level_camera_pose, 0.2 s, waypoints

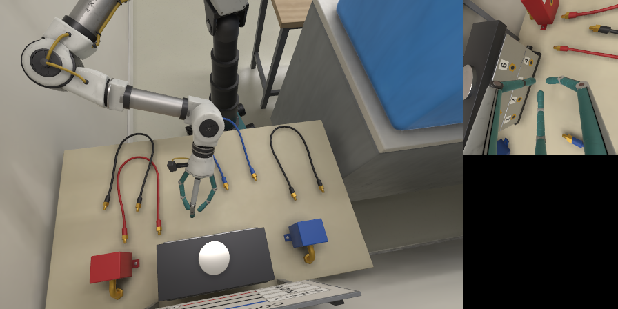R -83 757 145, -16 79 -60, 6 61 79, 26, tips 0 -19 200, 17 10 200, -17 10 200. Base. Camera 1716, 4 91 40, 100 -5 0
R479689286484579440506561579026t500500500i500500500m500500500 B500500500

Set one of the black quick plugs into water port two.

R460695289486574434511568573026
